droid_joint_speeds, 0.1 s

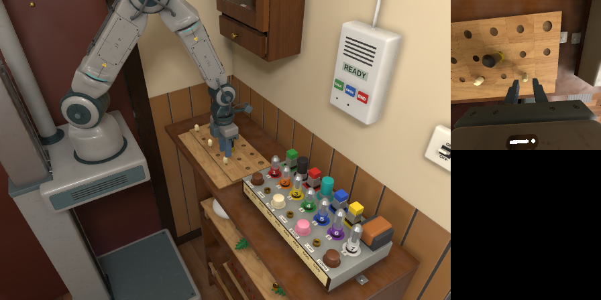R joints 28 33 10 126 -16 22 -5, 435 -129 70, 0 0 -100, 1 -100 0, 28. Torso joints 582. Base. Camera 39 -954 776, 34 71 -61, 88 -46 -5

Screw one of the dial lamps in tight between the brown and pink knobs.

[0.00, 0.00, 0.00, 0.00, 0.00, 0.00, 0.00, 0.75, 0.000, 0.000, 0.000, 0.00]
